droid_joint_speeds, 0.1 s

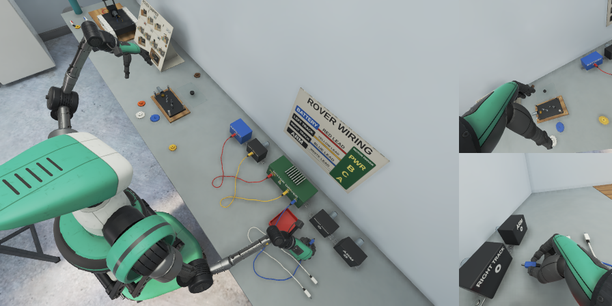R joints 12 23 24 91 -17 -63 104, 509 -617 840, 68 -19 -71, -27 -96 -1, 2, tips 15 34 125, 16 57 126, 7 44 65, -10 42 59, -21 41 53. L joints 95 67 -41 100 78 -105 25, 477 359 1234, 0 0 -100, -100 0 0, 96, tips 15 12 123, 21 -106 124, 4 -106 125, -13 -107 122, -28 -104 102. Torso joints 248. Base. Camera 116 -448 1911, 40 32 -86, 66 -75 3

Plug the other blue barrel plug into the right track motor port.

[0.41, -0.17, -0.23, -0.27, -0.53, -0.31, 0.38, 1.00, 0.000, 0.000, 0.000, 0.000, -0.009, -0.004, 0.000, 0.000, -0.014, 0.000, 0.000, 0.000, 0.000, 0.000, 0.000, 0.00, 0.00, 0.00, 0.00, 0.00, 0.00, 0.00, 0.00, 0.000, 0.000, 0.000, 0.000, 0.000, 0.000, 0.000, 0.000, 0.000, 0.000, 0.000, 0.000, 0.000, 0.000, 0.000, 0.000, 0.000, 0.000, 0.00]
